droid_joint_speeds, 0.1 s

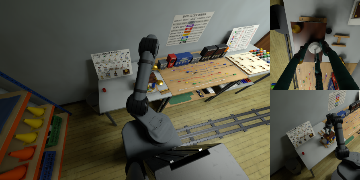R joints -29 60 43 83 -17 64 -1, 569 -146 955, 0 0 -100, 73 68 0, 52. Torso joints 791. Base. Head -17 56. Camera 8 148 1612, 53 -16 -83, -29 -96 0

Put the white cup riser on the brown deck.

[0.00, 0.00, 0.00, 0.00, 0.00, 0.00, 0.00, 0.51, 0.000, 0.000, 0.000, 0.00, 0.00, 0.00]
